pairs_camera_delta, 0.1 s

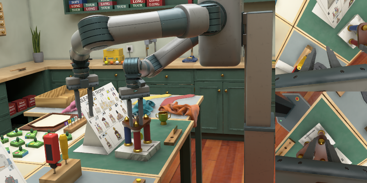R -7 140 1533, 6 97 22, -96 12 -27, 34. L -223 98 1472, 6 97 22, 91 -14 38, 39. Base. Camera 642, -6 -97 -22

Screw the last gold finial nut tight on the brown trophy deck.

R: position x=+0 y=-1 z=-1 rotation rx=-2.1 ry=-33.1 rz=-7.6 | L: position x=+0 y=+0 z=+0 rotation rx=+0.0 ry=+0.1 rz=+0.1 | base forward=+0 left=+0 turn_left=+0.0
